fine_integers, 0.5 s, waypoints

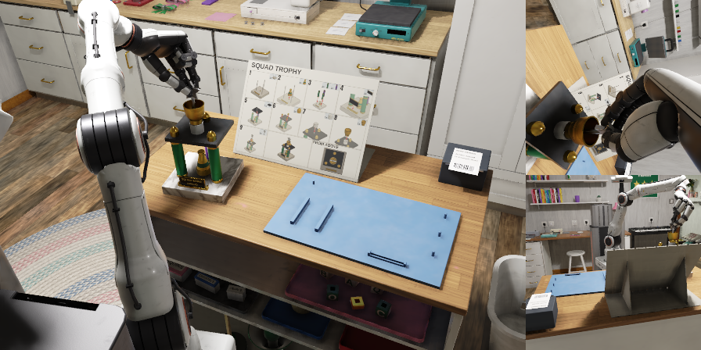R 659 107 1087, -4 -56 -83, 100 -9 2, 4, tips 20 53 176, 34 77 177, 10 78 177, -14 61 79, -31 59 72. Base. Camera -438 -347 1650, 78 19 -59, 20 -98 -5
65882,10722,108721,19762,17868,-5886,361,2049,5264,17553,3370,7747,17749,971,7765,17696,-1404,6093,7949,-3096,5907,7237,0,0,0

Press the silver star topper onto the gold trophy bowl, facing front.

65969,10732,109303,19782,17970,-6000,0,2403,8057,16454,3025,6368,17209,805,6422,17037,-1421,6126,7897,-3038,5905,7244,6,3,2
